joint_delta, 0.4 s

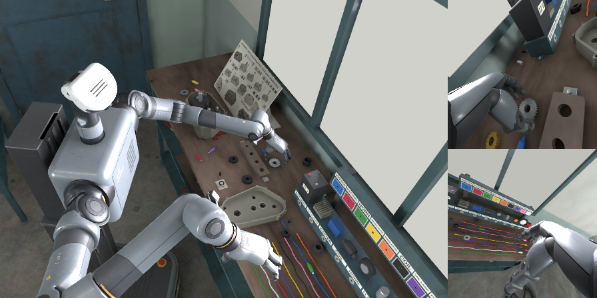R joints 52 101 -21 125 92 -79 46, 517 -299 450, 0 0 -100, 100 0 0, 96, tips 17 -13 122, 29 106 123, 6 107 125, -18 107 121. L joints 21 45 -18 80 49 -52 0, 645 391 30, 0 0 -100, -98 20 0, 56, tips 16 -10 124, 27 -83 125, 6 -83 125, -13 -40 67. Torso joints 687. Base. Camera 451 -707 1303, -2 66 -75, 99 9 5

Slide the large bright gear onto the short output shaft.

R501498499499498498500500 L502488492475497520489501t500500500i500500500m500500500r500500500 B500500500
